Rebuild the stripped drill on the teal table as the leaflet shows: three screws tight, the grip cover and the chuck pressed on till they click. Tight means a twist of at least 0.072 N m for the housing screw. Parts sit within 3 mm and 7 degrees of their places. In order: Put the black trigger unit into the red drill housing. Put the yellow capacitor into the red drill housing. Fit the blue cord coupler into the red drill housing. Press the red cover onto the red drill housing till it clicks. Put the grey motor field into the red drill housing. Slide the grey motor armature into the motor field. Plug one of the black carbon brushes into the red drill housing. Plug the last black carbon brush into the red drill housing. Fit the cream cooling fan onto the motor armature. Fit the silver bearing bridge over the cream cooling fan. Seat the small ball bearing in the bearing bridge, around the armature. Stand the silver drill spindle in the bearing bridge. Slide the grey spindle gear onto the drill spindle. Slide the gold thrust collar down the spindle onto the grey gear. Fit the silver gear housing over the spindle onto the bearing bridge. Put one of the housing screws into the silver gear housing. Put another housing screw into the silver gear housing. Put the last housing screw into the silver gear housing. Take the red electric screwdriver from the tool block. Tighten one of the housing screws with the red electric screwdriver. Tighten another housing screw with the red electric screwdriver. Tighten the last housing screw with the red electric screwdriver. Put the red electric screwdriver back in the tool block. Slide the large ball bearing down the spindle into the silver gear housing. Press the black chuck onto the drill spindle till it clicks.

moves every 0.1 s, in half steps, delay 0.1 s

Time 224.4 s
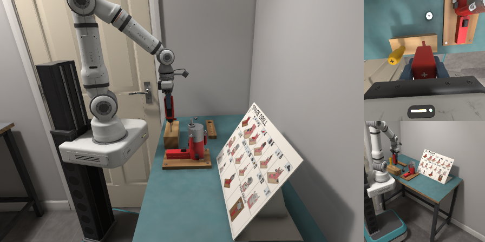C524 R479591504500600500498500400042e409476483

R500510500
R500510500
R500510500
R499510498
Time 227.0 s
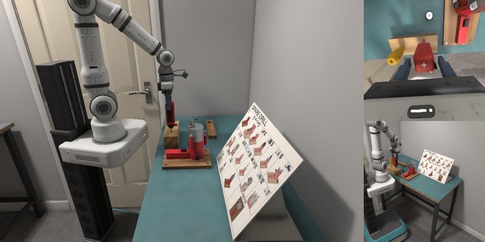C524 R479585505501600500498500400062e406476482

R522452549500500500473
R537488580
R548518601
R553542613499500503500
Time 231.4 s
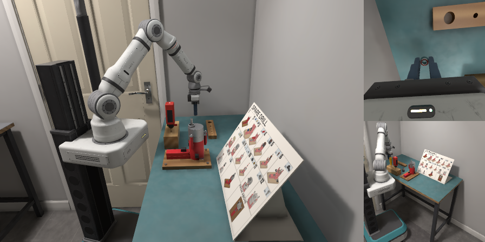C524 R513626566501600501497501400019e461500522

R489448383
R490448382
R490448382
R489448380
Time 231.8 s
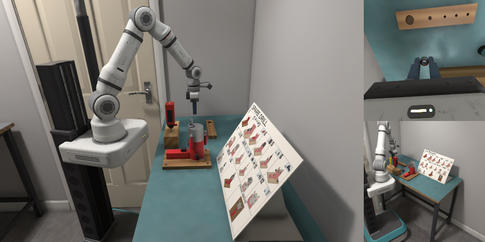C524 R511614539501600501497501400019e453490507

R488448381
R488446381
R490448382
R490448382
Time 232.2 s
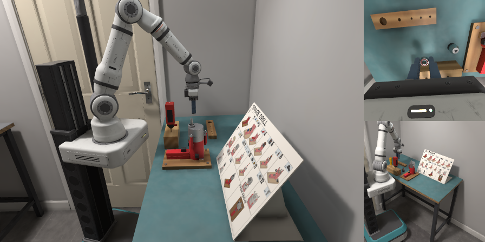C524 R509603515501600501497501400019e442483493

R490448382
R489448380
R489448380
R489448380
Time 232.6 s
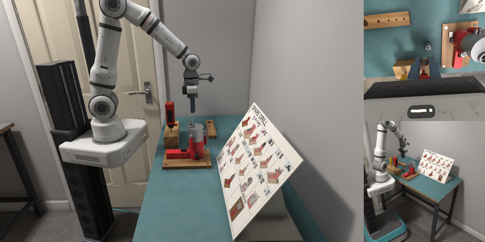C524 R506593491501600501497501400019e432479484

R490450382
R490462389
R492478402
R495502432
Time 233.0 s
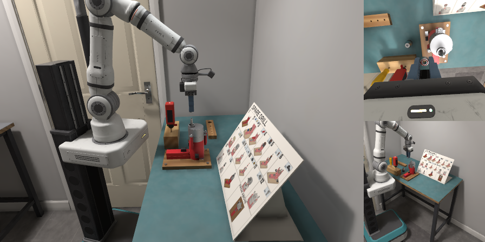C524 R504585469501600501497501400019e426478480

R498518462
R501518486
hold
R502500499
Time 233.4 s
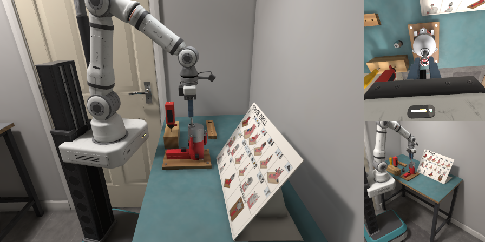C524 R504588464500600500497500400019e428478479

R500500500
hold
R502504499
R502508499502502499500
R502510499
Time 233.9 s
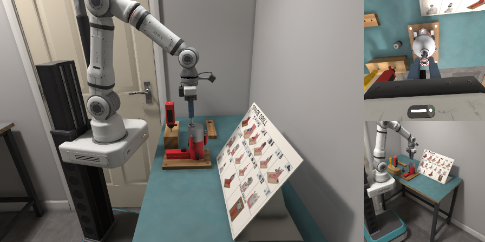C524 R504588464501600500497500400019e428478479

R500512500
R500512500
R500512500
R500510500
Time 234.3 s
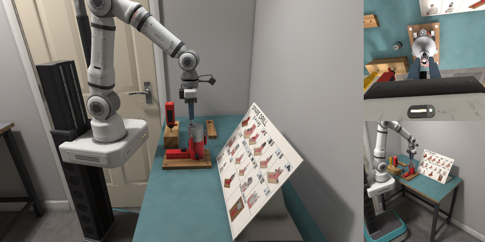C524 R504591464501600501497501400019e430479478

R500510500
R500512500
R500512500
R500512500
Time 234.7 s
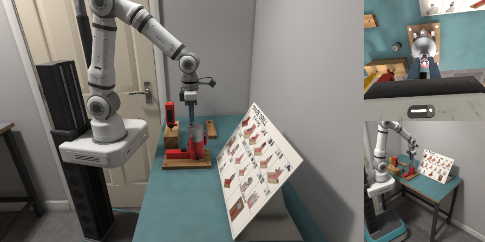C524 R505594464501600501497501400019e431479478

R500512500
R500512500
R500512500
R500510500
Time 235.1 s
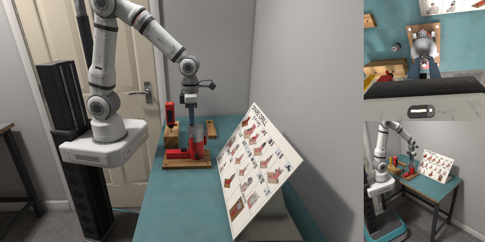C524 R505596464501600501497501400019e433479478

R500510500
R500510500
hold
R500502500500500500515
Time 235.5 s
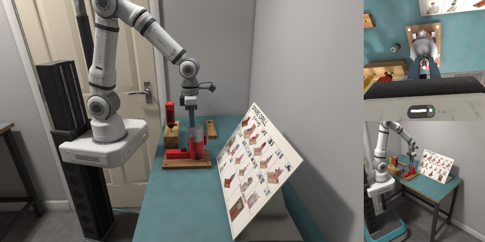C524 R505598463500600501497501400019e434480477

R498500501500500500511
hold
R500500500
hold
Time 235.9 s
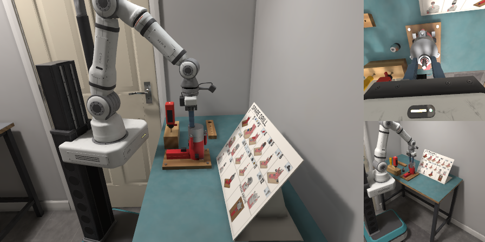C524 R504598464500600501497501400030e434480477

hold
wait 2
R500482500
R501464502
R499450510500496500500
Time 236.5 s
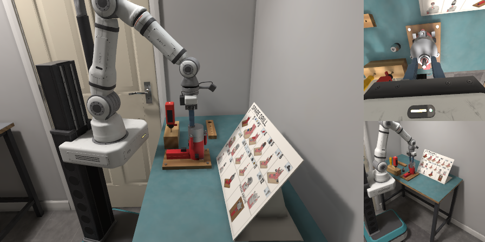C524 R505595464500600501497501400030e432479478

R500448525500492500500
R500464562500480500500
R499488594500472500519
R500520612498466501500
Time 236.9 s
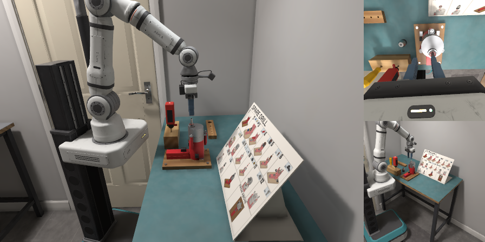C524 R504588478501600500512500401032e427478481

R500548609500466500500
R499582590500472500500
R499610564502480499500
R499626539502488499500
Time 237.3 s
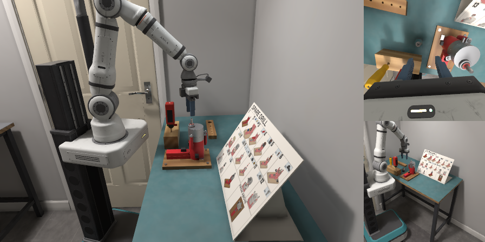C524 R504602493501600499528499404049e437480486

R498626522
R499602510500498500500
R497572504
R498536501
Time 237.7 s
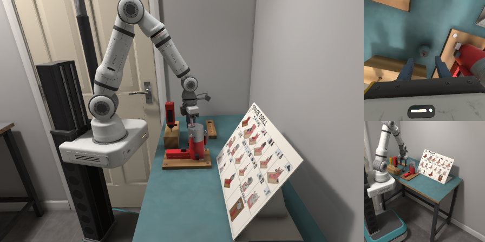C524 R504624497500600499531499405049e453487489

hold
R500502500
R500500500
R500504500
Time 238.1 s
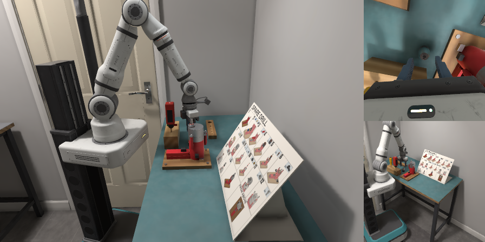C524 R504625497500600500531499405049e455488489

R500520500
R501542502
R503558501
R500562500
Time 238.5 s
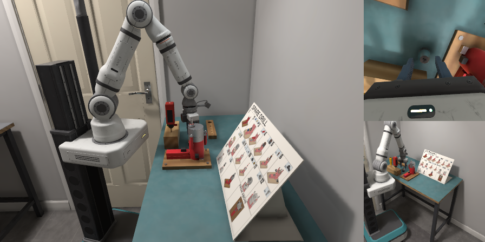C524 R504632497500600500531500405049e461491490

R499552498
R498536501
R500518500
hold
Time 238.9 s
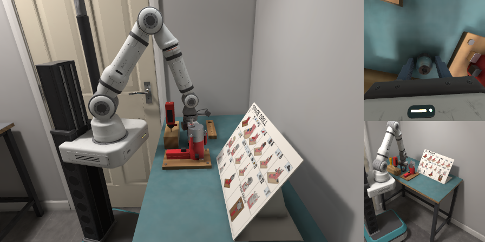C524 R504640497500600500531500405049e468496491

hold
R500500500500498500471
hold
hold
hold
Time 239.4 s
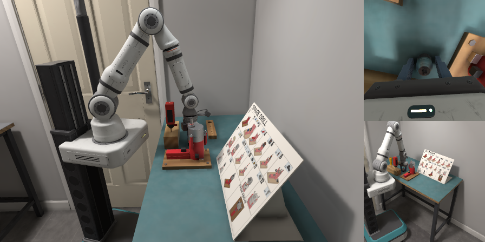C524 R504641497500600500532500405040e468496491

hold
hold
hold
hold
R500478500
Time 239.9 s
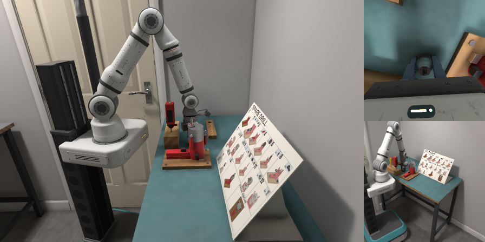C524 R504640497500600500532500405033e468496491

R500450500500502500500
R500414496
R499386489500504500500
R502372478500506500500
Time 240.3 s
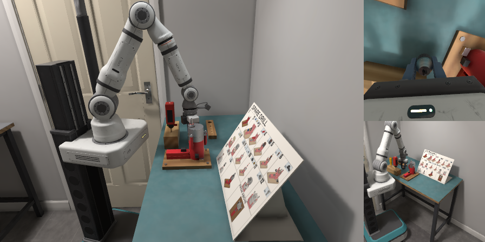C524 R504625496501600500531500405033e455488489

R501370468501510502500
R501376452501514502500
R501384436500520500500
R501400418500526500500
